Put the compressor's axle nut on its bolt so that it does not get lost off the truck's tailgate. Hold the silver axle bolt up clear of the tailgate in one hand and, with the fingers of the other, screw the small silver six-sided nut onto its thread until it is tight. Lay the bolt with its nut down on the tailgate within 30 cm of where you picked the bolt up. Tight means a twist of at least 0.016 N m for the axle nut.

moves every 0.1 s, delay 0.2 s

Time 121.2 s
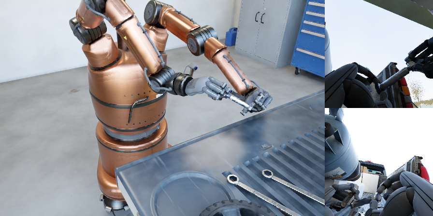C531 R544587405587540470508430429008t515524591i515553592m505536562r492534555e457528454 L557592399441509420463585537007t515475591i515448591m505462552r492464547e539577499

R500499500t500503498i500498498m500500499r500500499
Rt501508497i501496497m500500497r500500497
Ri501495498
Rt500507498i501493497m500500497
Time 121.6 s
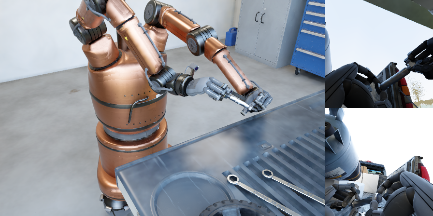C531 R545587405587540470508430429007t515524590i515550591m505536562r492534555e458529453 L557592399441509420463585537007t515475591i515448591m505462552r492464547e539577499

Rm500500497r500500498
Rr500500498
R500500500513506495500t501507498m500500497r500500498
R500500500532515489500
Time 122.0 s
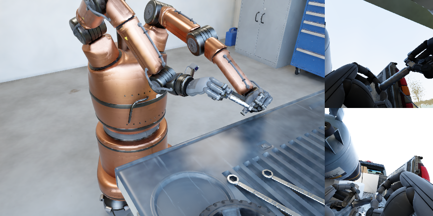C531 R544587405587540470508430429006t514525590i515551591m505536558r492534552e458529453 L557592399441509420463585537007t515475591i515448591m505462552r492464547e539577499

R500500501543520486500m500500497r500500498
R500501503546521485500
R500502503546521485500
R500502502546521485500t501507497m500501499r500501498
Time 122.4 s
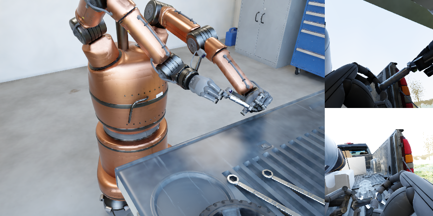C531 R544587405587540470481471406005t515525590i515550591m505536555r492534549e457526455 L557592399441509420463585537007t515475591i515448591m505462552r492464547e539577499

R500501502545521485500
R500500502544520486500e492495500
R500500503544520486500e487506490
R500501502546521485500i501492497m500501499r499501500
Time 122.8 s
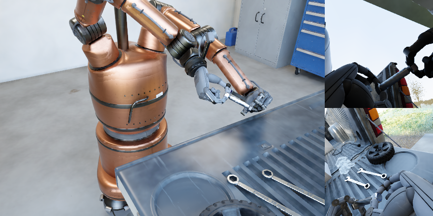C531 R545588406587540470454540421006t515525590i515550591m505537553r492535547e455521458 L557592399441509420463585537007t514475591i515448591m505462552r492464547e539577499

R500501502546521485500
R501500503546520484500
R500500503546520484500
R500500502546521485500
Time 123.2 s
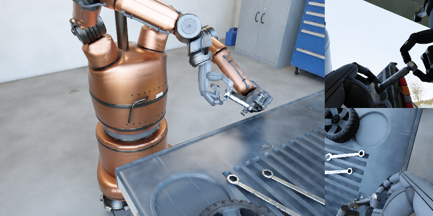C531 R545588407586540469453586480006t515525590i515550592m505538552r491536547e450525453 L557592399441509420463585537007t514475591i515448591m505462552r492464547e539577499

R500500501546521485500
R501499501546520484500e490539482
R500499500534515488500
R499500500516507495500
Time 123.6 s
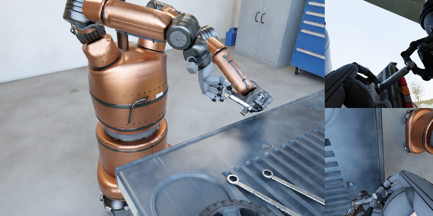C531 R545588407586540469480583552006t515525590i515550592m505538552r491536547e445537445 L557592399441509420463585537007t514475591i515448591m505462552r492464547e539577499

hold
hold
hold
hold
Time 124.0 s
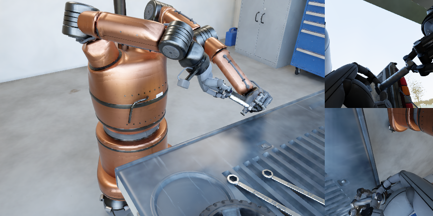C531 R545588407586540470492570571006t515525590i515550592m505538552r491536547e443545442 L557592399441509420463585537007t514475591i515448591m505462552r492464547e539577499

R500499501506502498500e498510497
R500499500512505496500
R499500499514507495500e495518494
R500499500513506495500
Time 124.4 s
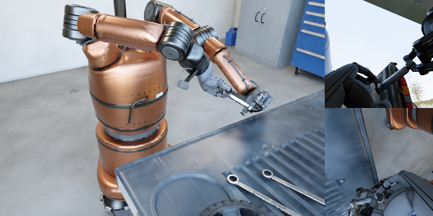C531 R545588408587540471495566575006t515525590i515550592m505538552r491536547e443546441 L557592399441509420463585537007t514475591i515448591m505462552r492464547e539577499

R500500500508504497500
hold
R500499501
hold
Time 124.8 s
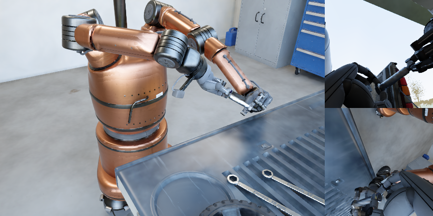C531 R545588407587540470504554584006t515525590i515550592m505538552r491536547e441552440 L557592399441509420463585537007t514475591i515448591m505462552r492464547e539577499

R500499500502501499500
R500500500513506496500e496520496
R500500500524511492500e491536494
R500500499530514490500e489541495
R500499499531514489500
